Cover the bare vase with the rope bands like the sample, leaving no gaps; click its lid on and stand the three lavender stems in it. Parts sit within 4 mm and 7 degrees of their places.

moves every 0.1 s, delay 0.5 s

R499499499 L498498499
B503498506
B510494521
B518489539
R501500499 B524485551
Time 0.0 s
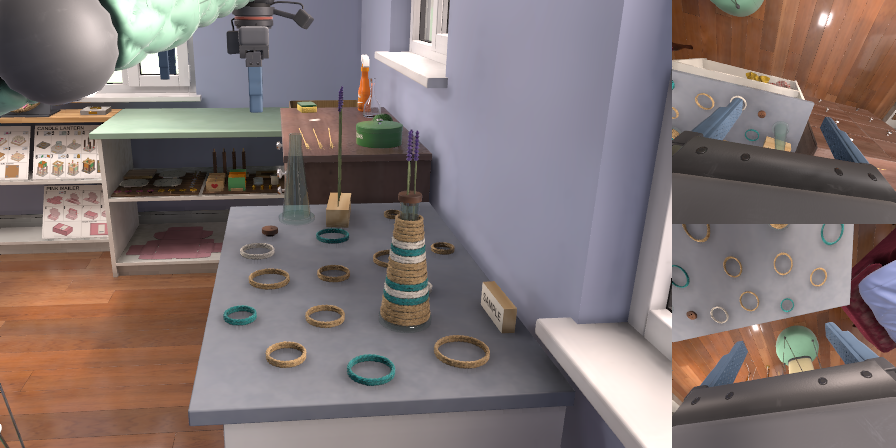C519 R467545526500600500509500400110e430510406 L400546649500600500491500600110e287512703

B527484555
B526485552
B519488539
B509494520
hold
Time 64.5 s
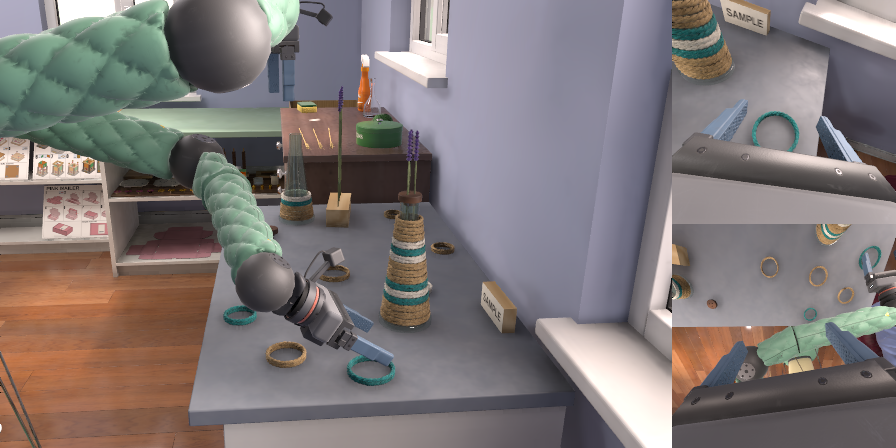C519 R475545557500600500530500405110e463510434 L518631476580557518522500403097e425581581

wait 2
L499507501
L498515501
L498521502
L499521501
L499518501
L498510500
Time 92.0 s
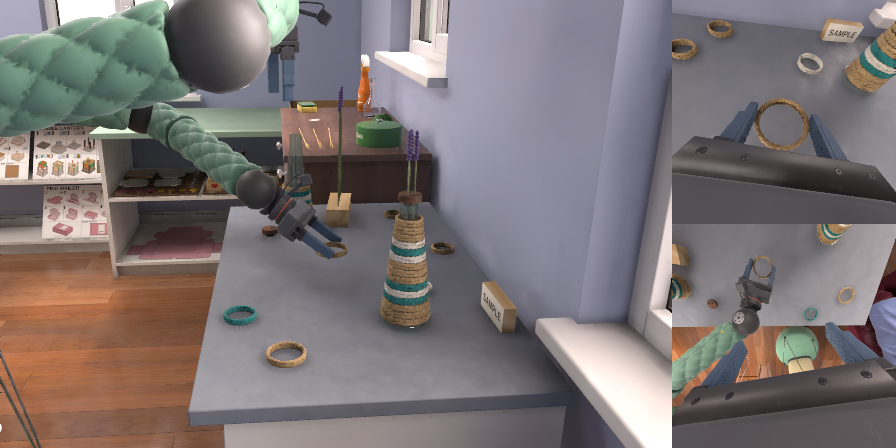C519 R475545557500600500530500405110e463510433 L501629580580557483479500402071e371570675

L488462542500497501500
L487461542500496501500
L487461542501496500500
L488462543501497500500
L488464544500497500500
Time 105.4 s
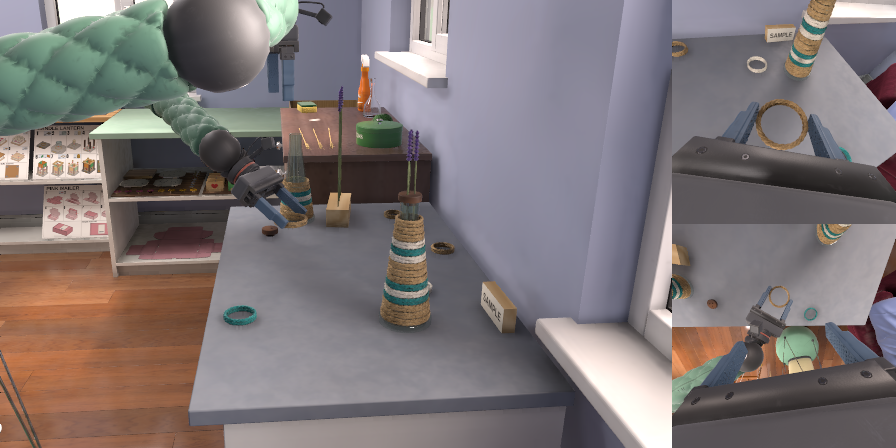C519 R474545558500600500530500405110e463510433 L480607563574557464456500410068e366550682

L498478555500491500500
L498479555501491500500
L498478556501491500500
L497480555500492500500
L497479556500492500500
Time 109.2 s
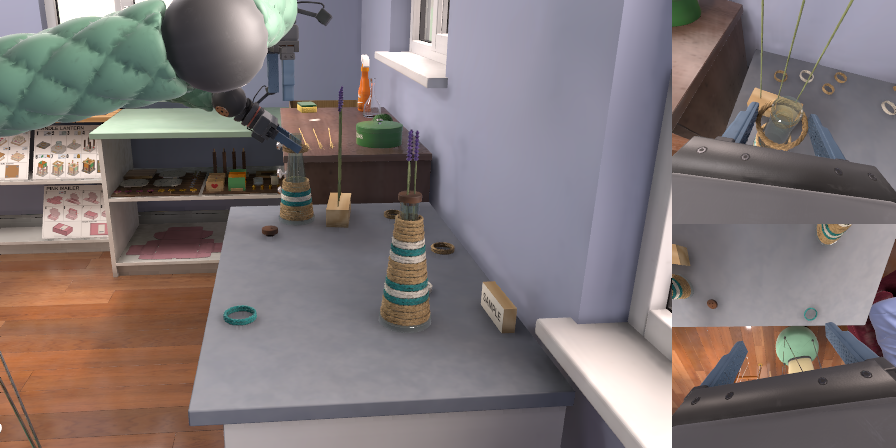C519 R475545558500600500530500405110e463510433 L478594669582558506507500400068e313541701

hold
hold
hold
L499498499
hold
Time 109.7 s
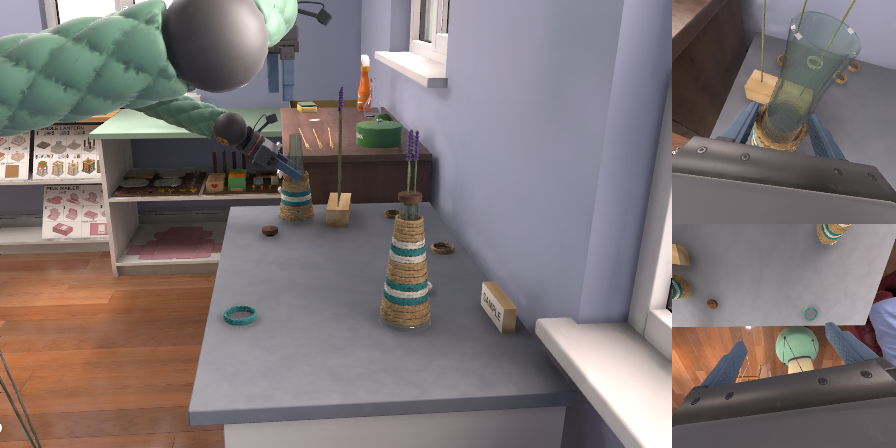C519 R475545558500600500530500405110e463510433 L478613670582557506508500400069e315547700

hold
L492493498
L482487496
L471479490
L466476481
L471481466500501500500
L482490453
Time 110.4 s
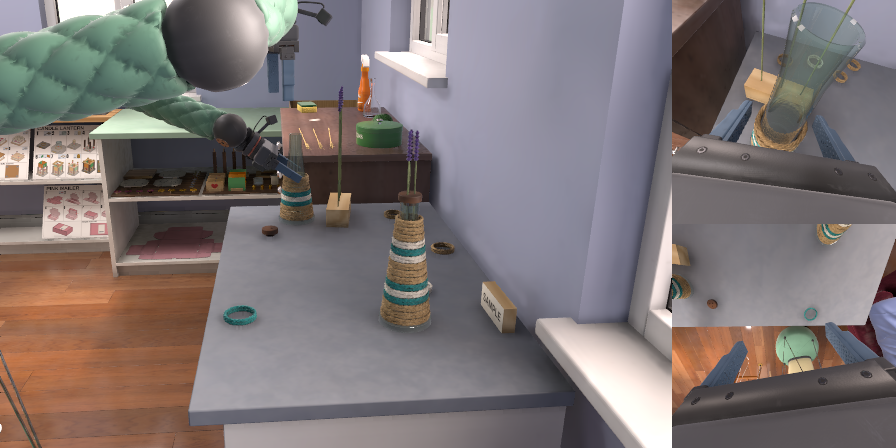C519 R475545558500600500530500405110e464510433 L478614669582557506508500400085e315547700

L497500446500501501500
L509506443500502501500e539506497
L519509446
L525510447
L530510450500501500500
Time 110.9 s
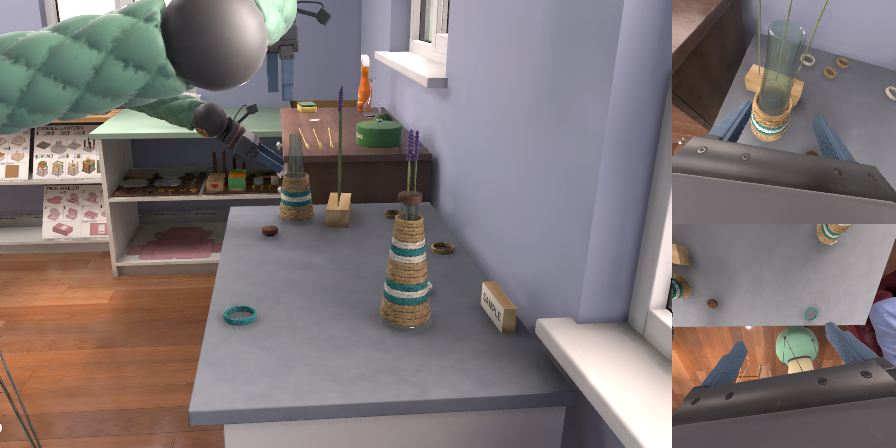C519 R474544557500600500530500405110e463510433 L465605662582557506507500400085e304545701

L534510453500502499500
L538510456
L540511457501502500500
L540510460
L542509459500501500500e560509473
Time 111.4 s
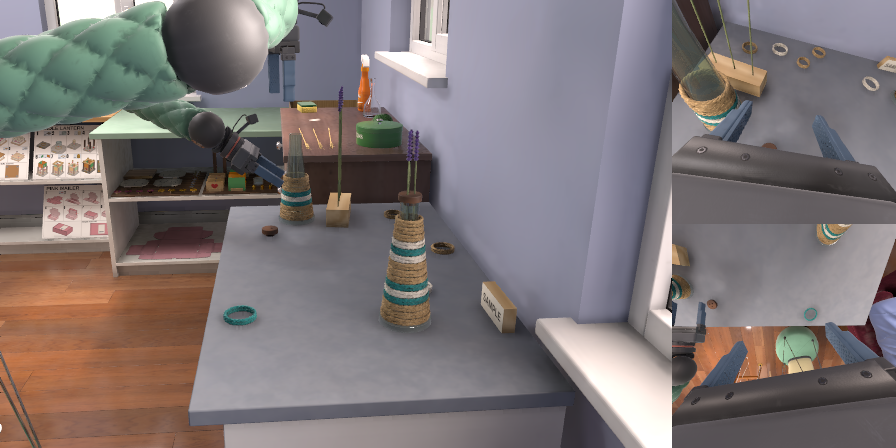C519 R475545558500600500530500405110e463511433 L470608635582558504505500400085e321548699

L543509461500501499500e557509471
L543509462e554512469
L542511462500502500500
L542510460
L542510460
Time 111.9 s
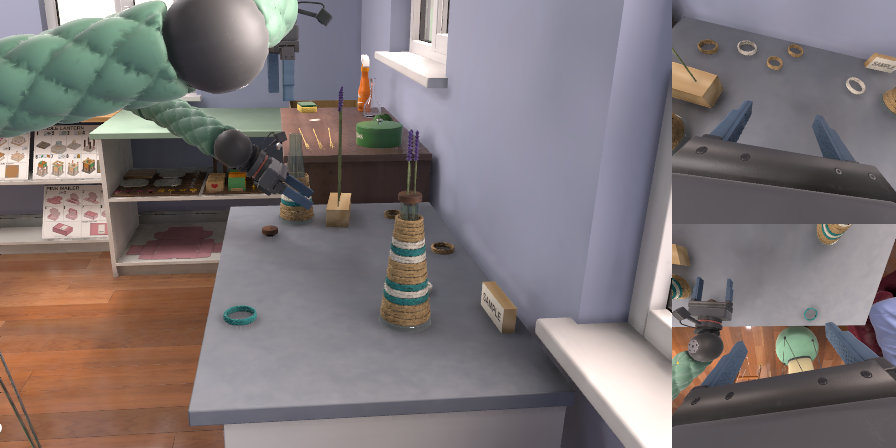C519 R475545558500600500530500405110e463511433 L489615612582558502502500400085e350555690

L540510460500501500500
L539509459
L538508459500501499500
L537509460500501499500
L535509461
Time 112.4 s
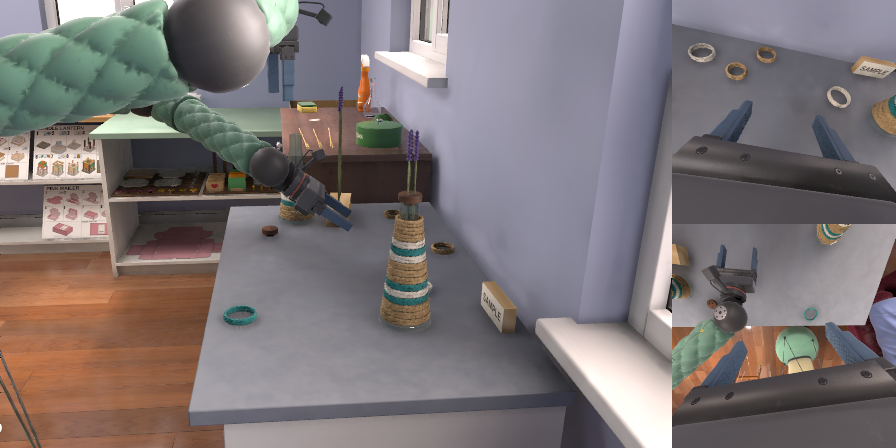C519 R475545558500600500530500405110e463510433 L512621592582558500500500400085e376559675

L529508466501501500500
L523506471
L517504479500501500500
L513502483
L509501488
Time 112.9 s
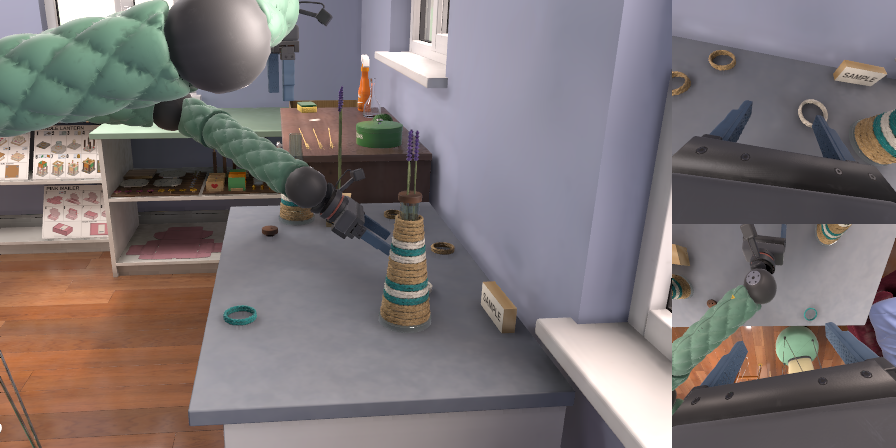C519 R475545557500600500530500405110e463510433 L533627571582557498498500400085e396565655

L506500492
L503500496
L501499499
hold
L499498500
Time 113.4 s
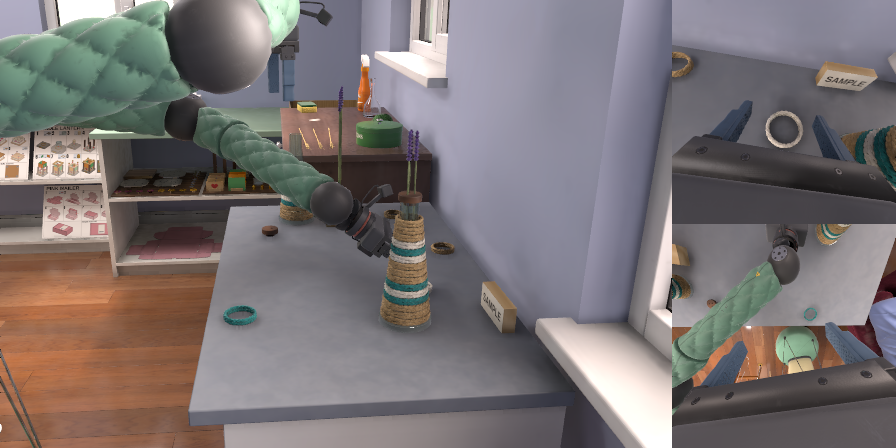C519 R475545557500600500530500405110e463510433 L545631557582558497497500400085e407567640

hold
hold
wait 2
L498499502
hold
hold
